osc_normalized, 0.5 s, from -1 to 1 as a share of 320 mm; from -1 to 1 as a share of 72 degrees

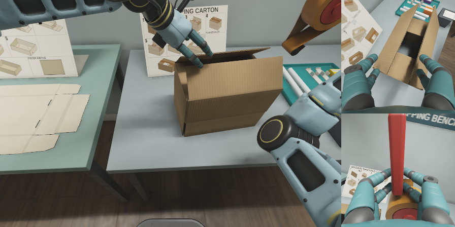R 596 -371 474, 98 18 0, 18 -96 21, 15, tips 18 -16 130, 19 15 130, -19 14 130, -19 -17 131. L 547 -63 304, 36 -56 -75, -85 -53 0, 85, tips 19 51 132, 19 -50 132, -19 -50 132, -19 50 132. Base. Head 0 52. Camera 130 -2 546, 62 0 -79, 0 -100 0

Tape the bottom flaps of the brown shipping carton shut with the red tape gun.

[0.044, -0.261, -0.294, 0.356, 0.064, 0.003, 0.99, 0.000, 0.000, 0.000, 0.000, 0.000, 0.003, 0.000, 0.000, 0.006, 0.000, 0.000, 0.000, 0.003, -0.030, -0.160, 0.000, 0.000, 0.000, -0.65, 0.000, 0.025, -0.005, 0.000, -0.040, -0.004, 0.000, -0.038, -0.004, 0.000, 0.043, -0.006, 0.000, 0.000, 0.000, 0.000, 0.000]
